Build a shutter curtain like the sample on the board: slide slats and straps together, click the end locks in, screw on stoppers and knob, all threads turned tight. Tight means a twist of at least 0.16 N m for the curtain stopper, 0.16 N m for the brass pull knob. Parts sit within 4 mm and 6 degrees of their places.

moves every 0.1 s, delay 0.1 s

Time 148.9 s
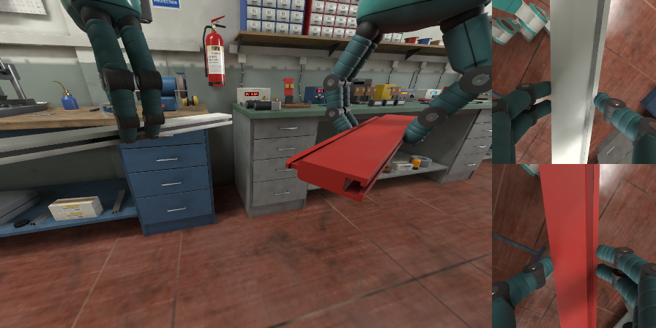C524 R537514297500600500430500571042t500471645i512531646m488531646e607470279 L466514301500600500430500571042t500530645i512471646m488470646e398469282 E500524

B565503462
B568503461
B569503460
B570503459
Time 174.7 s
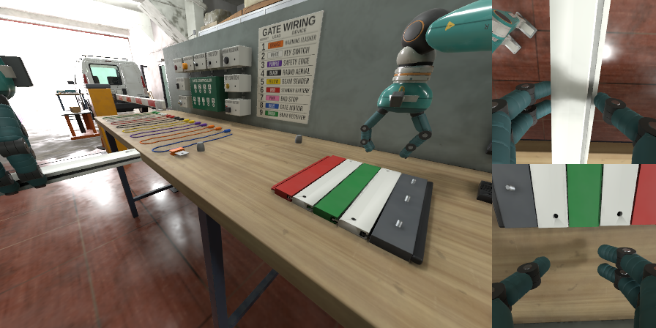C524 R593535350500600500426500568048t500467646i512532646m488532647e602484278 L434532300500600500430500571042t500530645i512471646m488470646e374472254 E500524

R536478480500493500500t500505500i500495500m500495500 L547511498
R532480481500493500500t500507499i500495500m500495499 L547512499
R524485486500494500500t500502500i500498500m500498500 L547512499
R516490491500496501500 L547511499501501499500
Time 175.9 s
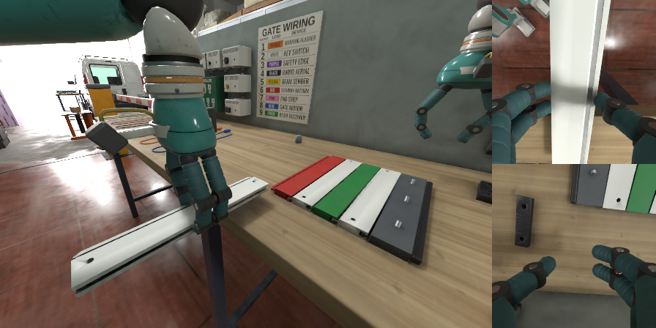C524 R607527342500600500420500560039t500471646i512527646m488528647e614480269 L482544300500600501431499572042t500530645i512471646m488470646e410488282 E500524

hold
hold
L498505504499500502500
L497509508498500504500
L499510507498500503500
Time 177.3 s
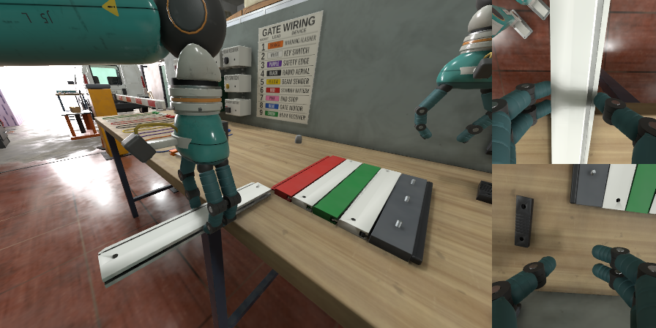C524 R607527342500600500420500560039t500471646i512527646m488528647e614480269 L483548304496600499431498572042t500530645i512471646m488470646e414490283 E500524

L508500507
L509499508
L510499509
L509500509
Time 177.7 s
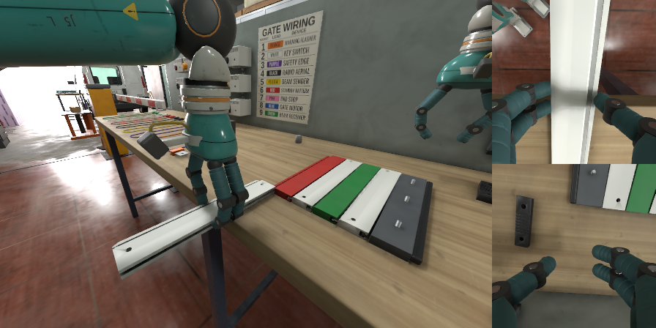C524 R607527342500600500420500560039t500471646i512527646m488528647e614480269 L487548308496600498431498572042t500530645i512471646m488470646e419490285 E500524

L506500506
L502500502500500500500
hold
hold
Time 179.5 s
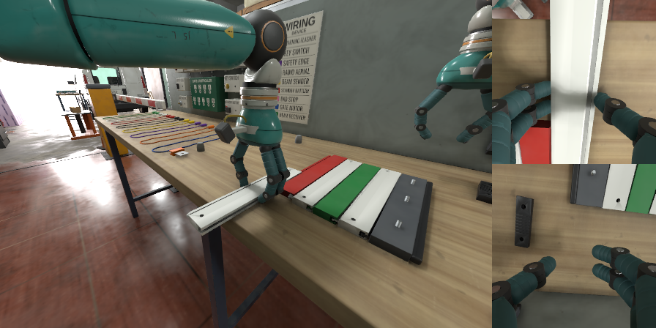C524 R607527342500600500420500560039t500471646i512527646m488528647e614480270 L503549323497600498431500572043t500530645i512470646m488470646e439488288 E500524

Lt500502500i500498500m500498500
Lt500503500i500497500m500497500
Lt500504500i500496500m500496500
Lt500507500i500494500m500494500
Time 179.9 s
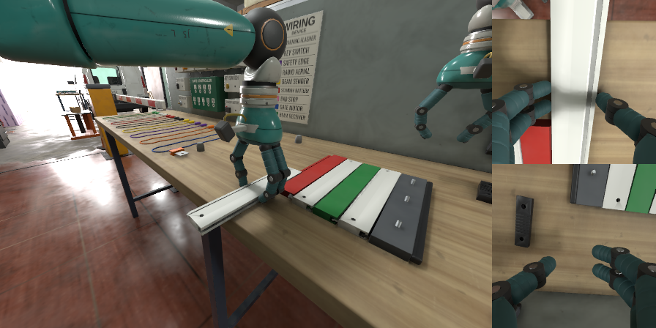C524 R607526342500600500420500560039t500471646i512527646m488528647e614480269 L503548323497600498431500572049t500533646i512468646m488468646e439488288 E500524

Lt500505500
hold
L498500499
L491499493501500499500
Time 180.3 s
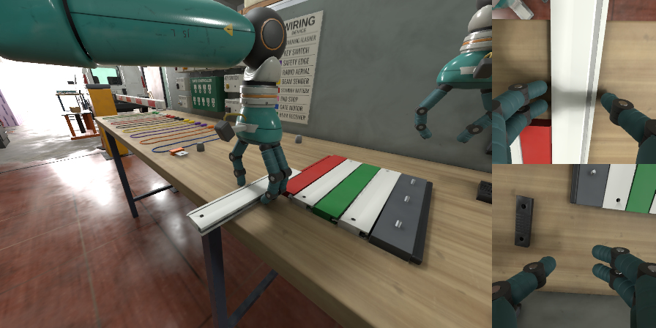C524 R607527342500600500420500560039t500471646i512527646m488528647e614480269 L502548323497600498431500572059t500539645i512463646m488463646e439488288 E500524

L482499484502500498500
L472499474501500498500
L464500467
L461500464
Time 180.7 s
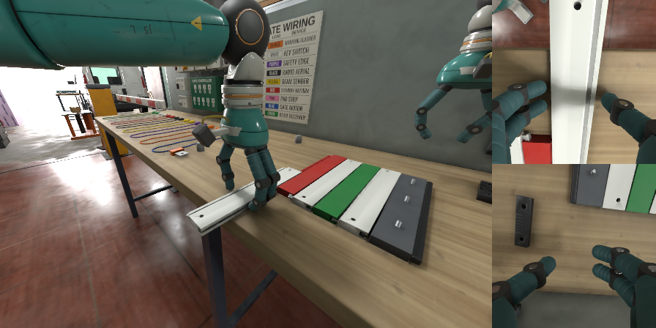C524 R607527342500600500420500560039t500471646i512527646m488528647e614480269 L493548314500600500431500572059t500539645i512462646m488462646e422490286 E500524

L461500464
L463500466
L466501471
L472501486
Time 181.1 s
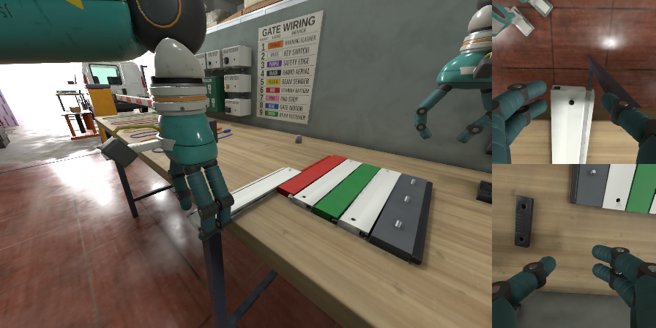C524 R607527342500600500420499560039t500471646i512527646m488528647e614480269 L477548299500600500431500572059t500539645i512462646m488462646e403490278 E500524

L478501502
L485501513e491493496
L492501519
L503500519
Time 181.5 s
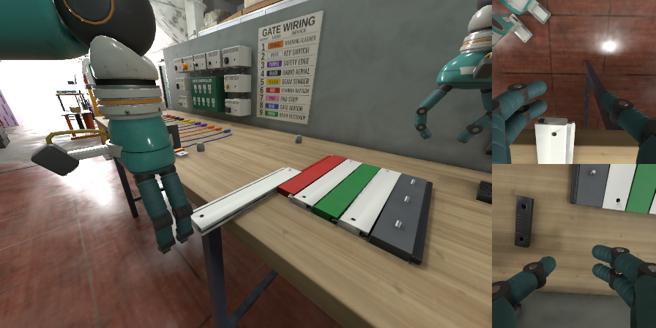C524 R607527342500600500420500560039t500471646i512527646m488528647e614480269 L468548301500600499431500572059t500539645i512462646m488462646e398488276 E500524

L512500516
L519500517
L522500520
L524499521m500500501
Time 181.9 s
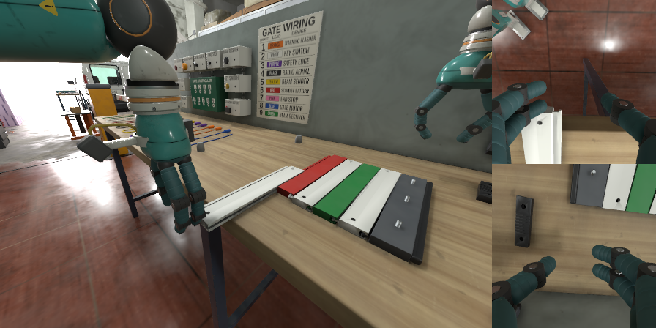C524 R607527342500600500420500560039t500471646i512527646m488528647e614480269 L475549309500600499431501572059t500539645i512462646m488462646e407489281 E500524

L525499522
L525500523
L525500523
L525499523
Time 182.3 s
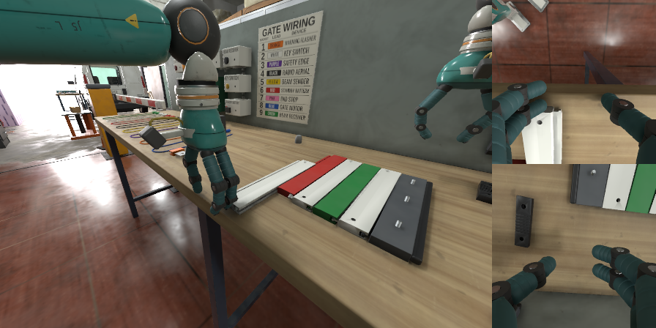C524 R607527342500600500420500560039t500471646i512527646m488528647e614480269 L484548318499600499431501572059t500539645i512462646m488462647e420489286 E500524

L524500522
L520500519
L516500514
L512500511m500500499
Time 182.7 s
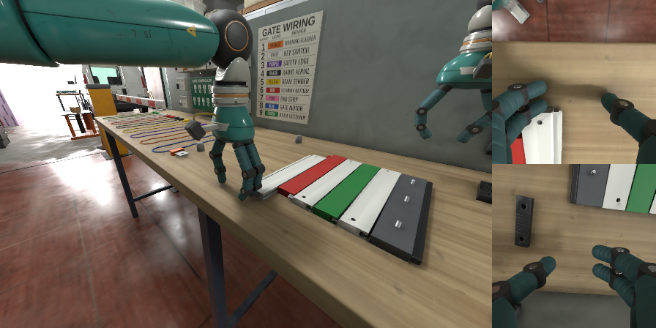C524 R607527342500600500420500560039t500471646i512527646m488528647e614480269 L494548327499600499431500572059t500539645i512462646m488462647e433487288 E500524

L508500508
L504500504
hold
L500500500
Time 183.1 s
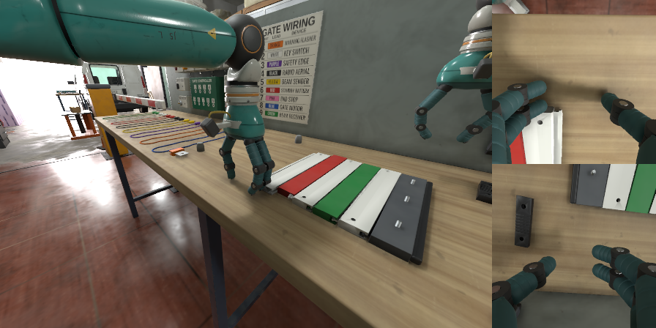C524 R607527342500600500420500560039t500471646i512527646m488528647e614480269 L497548330499600499431500572059t500539645i512462646m488462646e436487288 E500524

hold
R499500499 L500498500
R493498493500499500500 L497489497
R486495485500497500500 L494480493500502500500t500502500i500498500m500498500
R477491476500496500500 L490476485500516500500
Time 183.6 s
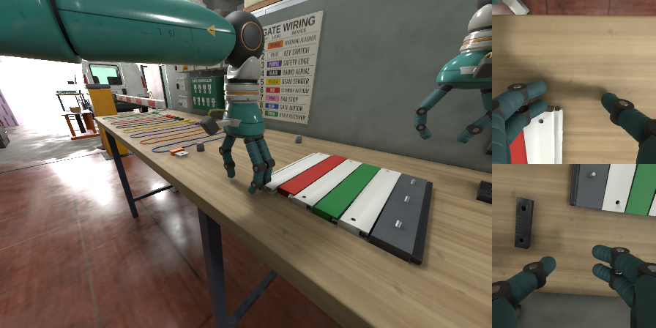C524 R605526340500600500419500559039t500471646i512527646m488528647e616481267 L496545329500600499431500573059t500539645i512462646m488462646e433485289 E500524

R471489469500495499500 L487477476501532500500t500502500
R468487466500495500500e515491484 L486479471501543499500
R466487464500495500500e513488486 L485480469500548500500
R465487464500494500500e510486489 L485480469500549500500
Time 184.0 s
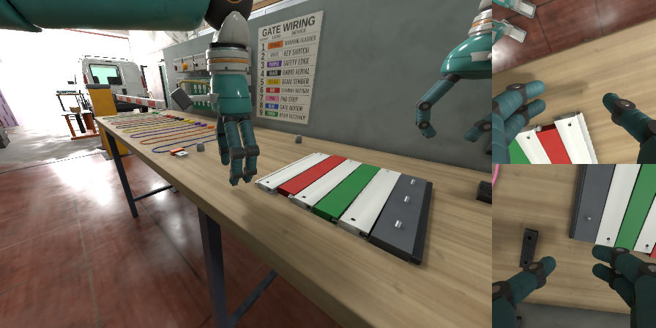C524 R590520324501600501414500552039t500471646i512527646m488528647e623478260 L490534317500600501485499599063t500541645i512461646m488461646e422480287 E500524

R466488465499494501500e507485492 L485481469500549500500
R467488467499495501500e504488495 L485480468500549500500
R470489470499495501500e502488497 L485480468500550500500
R478492477499496500500e501486498 L486481469500550500500
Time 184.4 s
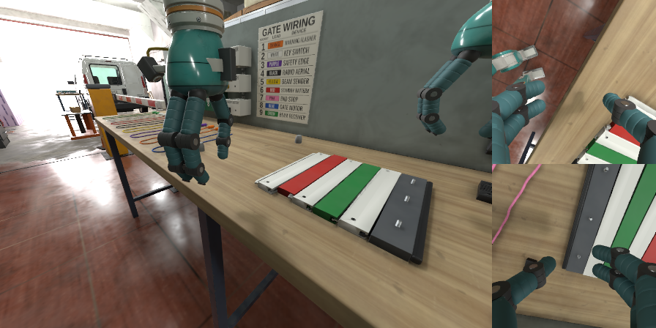C524 R575516310500600501410500544039t500471646i512527646m488528647e625472257 L483525303501600501557499582063t500541645i512461646m488461646e412475284 E500524

R485495485500497500500 L486481469500549501500
R493497493 L486481469500548501500
L487482471499545500500
L489486478499535500500
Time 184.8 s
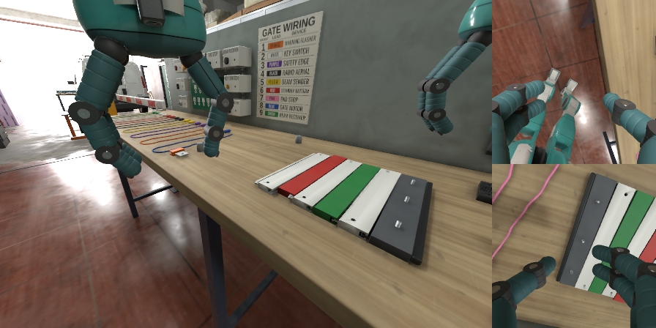C524 R571514305500600501409500542039t500471646i512527646m488528647e625470257 L478517289501600501597499524063t500541645i512461646m488461646e404471281 E500524

L492491485499523500500
L497496493499512500500
hold
L500500500
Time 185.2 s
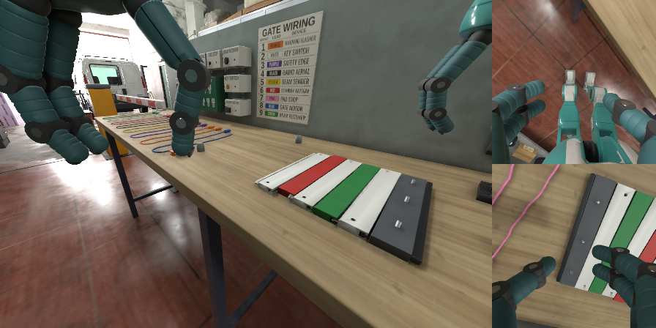C524 R571514305500600500409500542039t500471646i512527646m488528647e626470257 L476514285501600500600499502063t500541645i512461646m488461646e403470280 E500524

L500500500
hold
B500499498
B500497494
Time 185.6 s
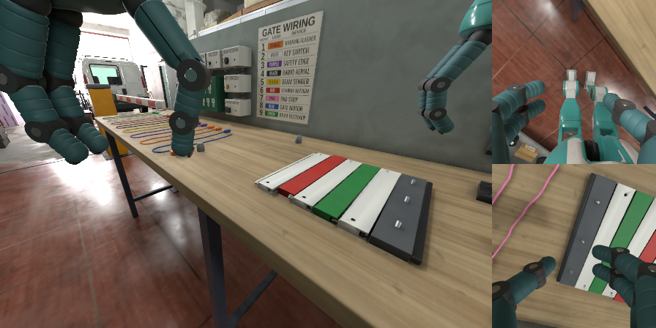C524 R571514305500600500409500542039t500471646i512527646m488528647e626470257 L476514285501600500600499502063t500541645i512461646m488461646e403470280 E500524

R500500500 B501495489
B501492484
B502490479
B502488475
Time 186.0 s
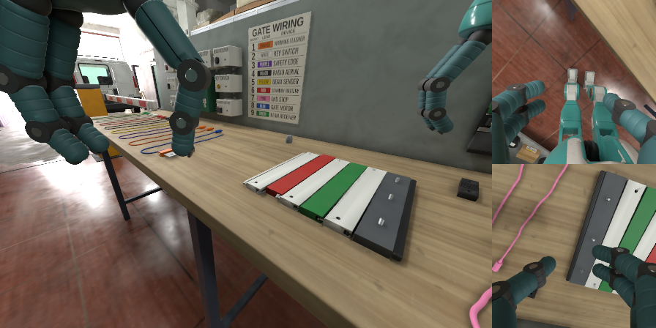C524 R571514305500600500409500542039t500471646i512527646m488528647e626470257 L476514285501600500600499502063t500541645i512461646m488461646e403470280 E500524

B502486471
B502484467
B503483463
B503481459
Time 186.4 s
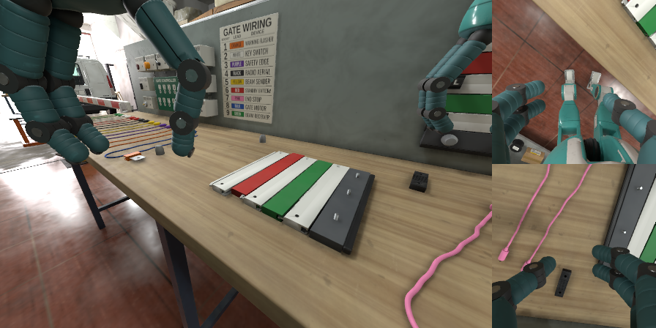C524 R571514305500600501409500542039t500471646i512527646m488528647e623470259 L476514285501600500600499502063t500541645i512461646m488461646e400470278 E500524

B503478455
B503476451
B504475447
B504473444
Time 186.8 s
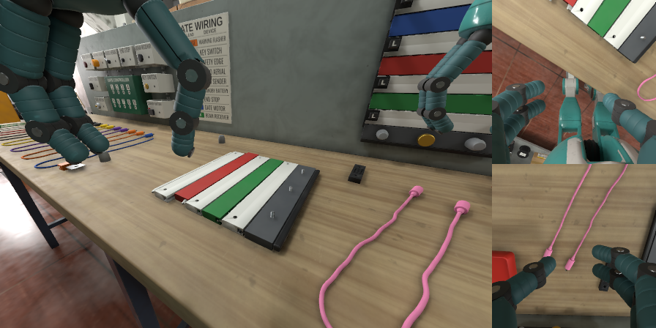C524 R571514305500600501409500542039t500471646i512527646m488528647e625470257 L476514285501600499600499502063t500541645i512461646m488461646e403470280 E500524

B504471440
B504470437
B504469434
B504467432
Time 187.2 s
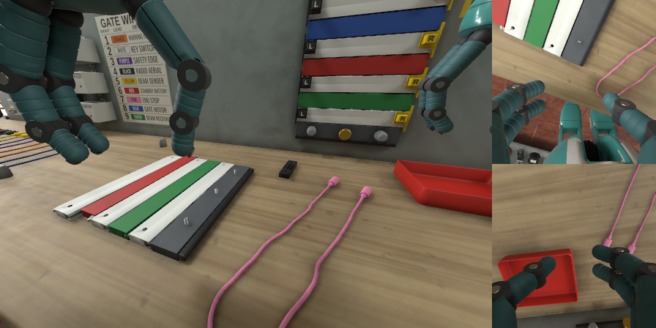C524 R571514305500600501409500542039t500471646i512527646m488528647e622470260 L476514285501600499600499502063t500541645i512461646m488461646e399470277 E500524

B504466429
B504465427
B504464425
B504463422
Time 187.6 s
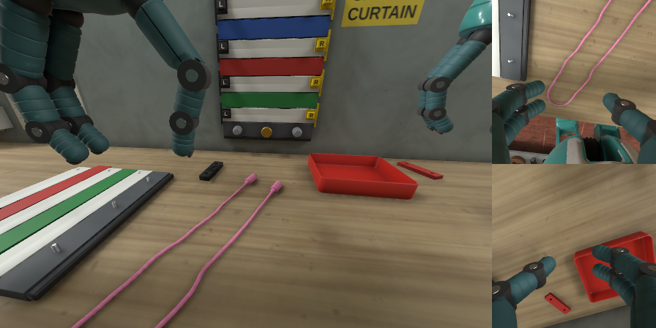C524 R571514305500600500409500542039t500471646i512527646m488528647e626470257 L476514285501600499600499502063t500541645i512461646m488461646e403470280 E500524

B504462420
B504461420
B504461419
B504460417
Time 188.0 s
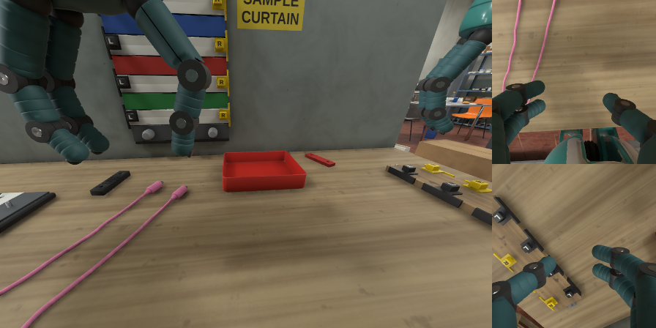C524 R571514305500600500409500542039t500471646i512527646m488528647e625470257 L476514285501600499600499502063t500541645i512461646m488461646e403470280 E500524

B504460416
B505460416
B505460415
B504460416
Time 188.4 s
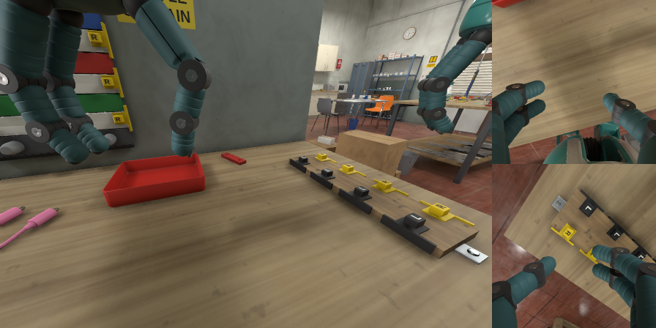C524 R571514305500600501409500542039t500471646i512527646m488528647e626470257 L476514285501600499600499502063t500541645i512461646m488461646e403470280 E500524

B504460417
B504460417
B504460417
B505461418
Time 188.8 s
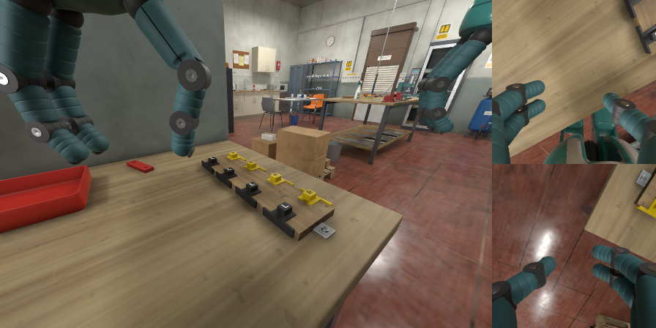C524 R571514305500600501409500542039t500471646i512527646m488528647e621470260 L476514285501600499600499502063t500541645i512461646m488461646e398470276 E500524

B505462420
B504462422
L499500499501500500500 B504463424
B504464425
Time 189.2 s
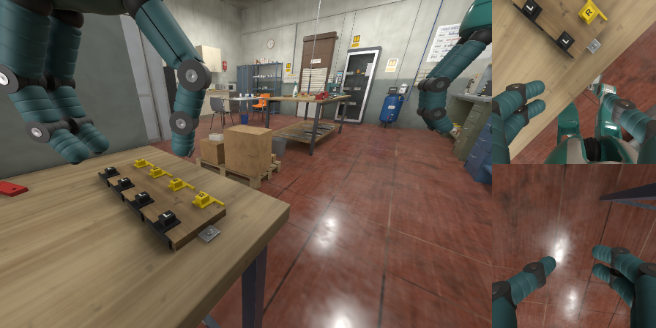C524 R571514305500600500409500542039t500471646i512527646m488528647e625470257 L476514285500600500600500502063t500541645i512461646m488461646e403470280 E500524

B504465427
L500500500 B504467430
B504468433
B504469435
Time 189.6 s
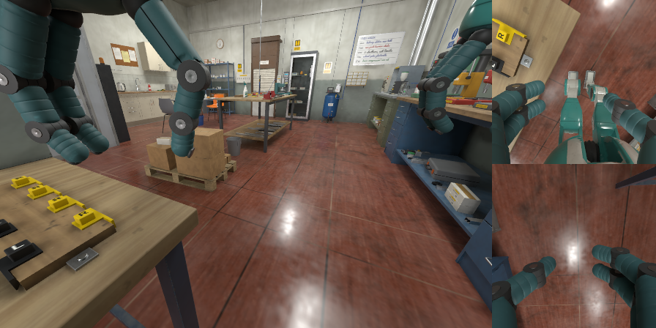C524 R571514305500600500409500542039t500471646i512527646m488528647e625470257 L476514285500600500600500502063t500541645i512461646m488461646e403470280 E500524

B504471438
B504472442
B503473445
B503475448
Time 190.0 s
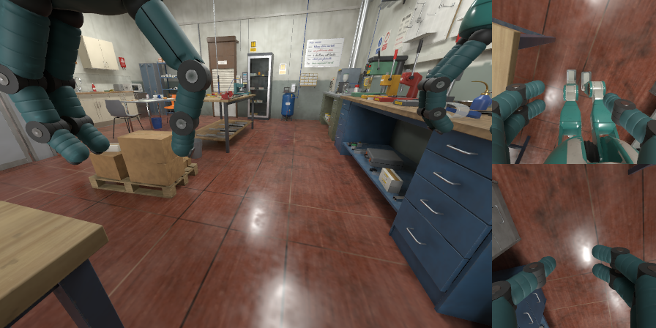C524 R571514305500600500409500542039t500471646i512527646m488528647e625470257 L476514285500600500600500502063t500541645i512461646m488461646e403470280 E500524

B503478452
B503480456
B503481460
B503483464
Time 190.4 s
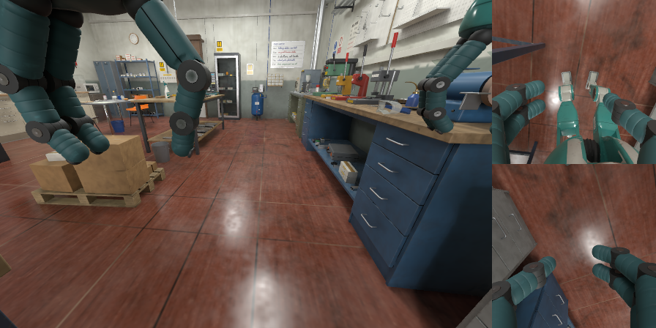C524 R571514305500600501409500542039t500471646i512527646m488528647e626470257 L476514285500600500600500502063t500541645i512461646m488461646e403470280 E500524

B503485469
B502487473
B502489477
B501491481
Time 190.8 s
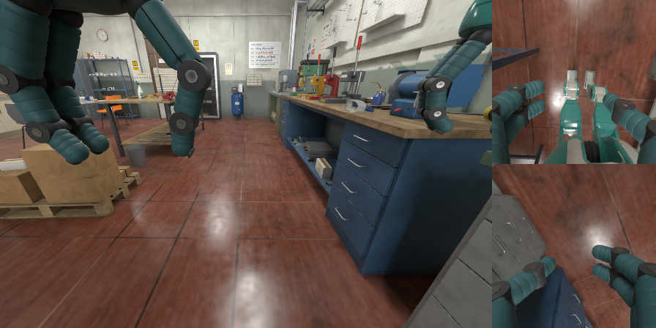C524 R571514305500600501409500542039t500471646i512527646m488528647e624470258 L476514285500600500600500502063t500541645i512461646m488461646e402470279 E500524

B501493486
B501495491
B501498495
B504500499
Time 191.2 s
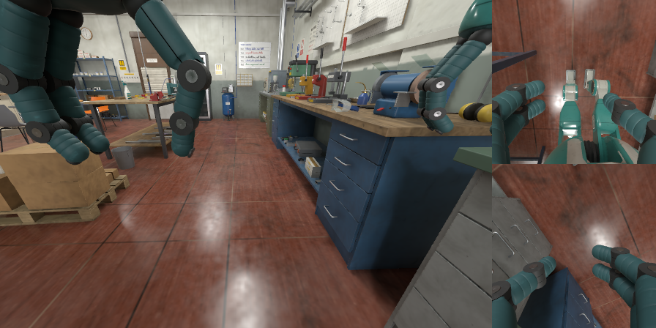C524 R571514305500600500409500542039t500471646i512527646m488528647e625470257 L476514285500600500600500502063t500541645i512461646m488461646e402470280 E500524

B514500500
B528500500
B542500500
B553500501
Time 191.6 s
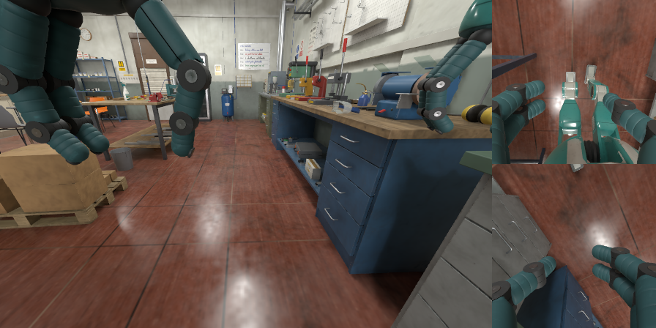C524 R571514305500600501409500542039t500471646i512527646m488528647e625470255 L476514285500600501600500502063t500541645i512461646m488461646e403470278 E500524

R500501503499500500500 B558500501
R500500501 B557500500
B552500500
B543500500
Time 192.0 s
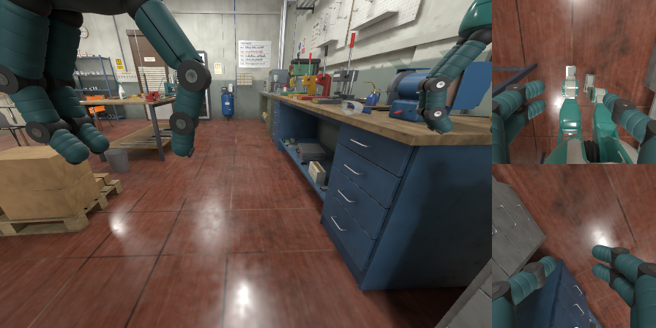C524 R571514305500600500409500542039t500471646i512527646m488528647e625470257 L476514285501600500600499502063t500541645i512461646m488461646e403470280 E500524

B531500500
B516500500
B506500501
B504500505
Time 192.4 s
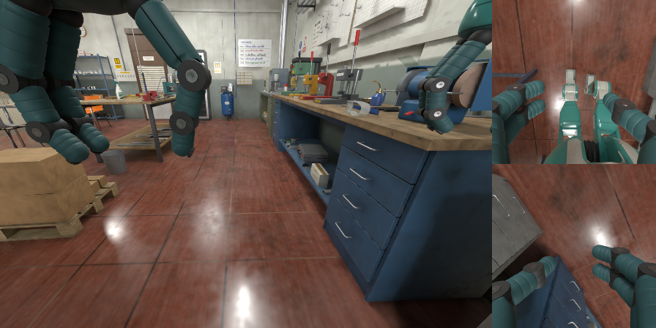C524 R571514305500600500409500542039t500471646i512527646m488528647e625470257 L476514285501600500600499502063t500541645i512461646m488461646e403470280 E500524

B510500509
B519500514
B526501518
B532501522
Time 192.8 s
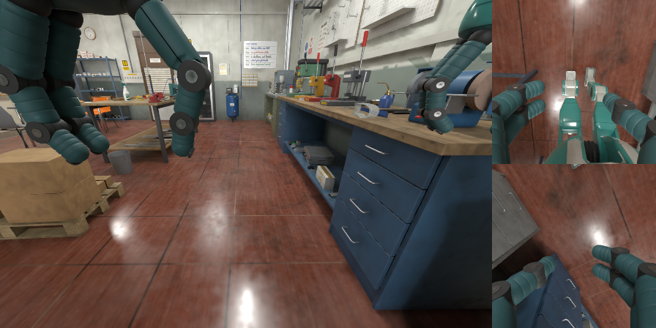C524 R571514305500600500409500542039t500471646i512527646m488528647e625470257 L476514285500600500600500502063t500541645i512461646m488461646e402470280 E500524

B537501526
B543502531
B548503535
B552503538
